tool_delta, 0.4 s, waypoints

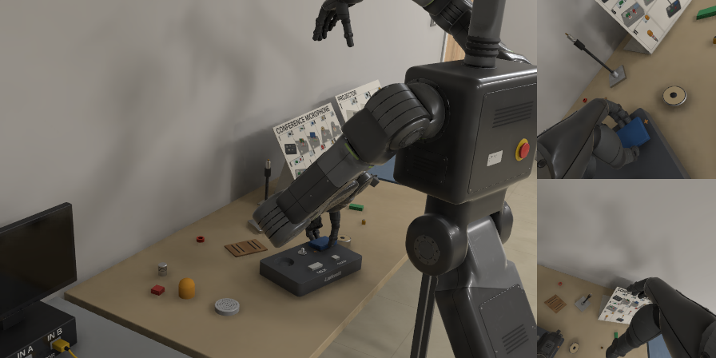R 176 226 1628, 0 100 0, -65 0 76, 96, tips 15 -12 123, 21 106 124, 4 106 125, -13 107 122, -28 104 102. L 179 739 1519, 1 99 -11, 67 -9 -74, 40, tips 15 -19 124, 23 -74 125, 6 -74 125, -10 -43 56, -22 -41 51. Base. Camera 799, 2 35 94, 100 -5 0

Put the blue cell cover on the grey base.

R500500500 L500500503508505500485t501483497i499509499m500508498r500501500l500500500 B500500500
